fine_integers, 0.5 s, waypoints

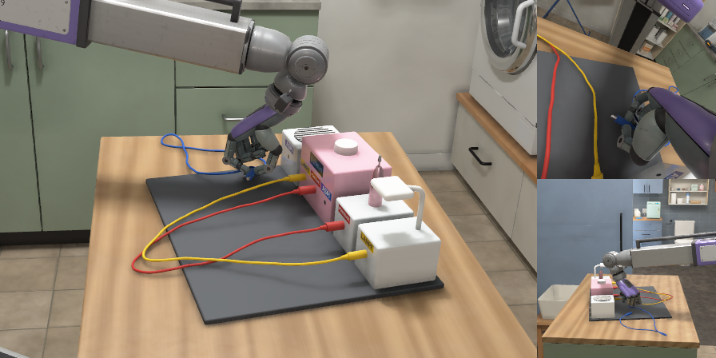R 663 -135 31, 11 -17 -98, -88 44 -18, 0, tips 17 37 104, 21 57 103, 7 32 76, -8 29 69, -16 31 59. Base. Camera 541 -1441 675, 10 89 -44, 99 -9 4
66273,-13548,3112,-16285,26608,-3213,0,1660,3734,10399,2122,5664,10316,659,3214,7605,-829,2881,6904,-1617,3070,5898,0,0,0

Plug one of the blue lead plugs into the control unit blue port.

65931,-15614,6998,-9848,29384,-3523,0,1962,4928,9696,2118,4674,9704,661,3156,7057,-822,2839,6392,-1558,3088,5771,9,-13,0
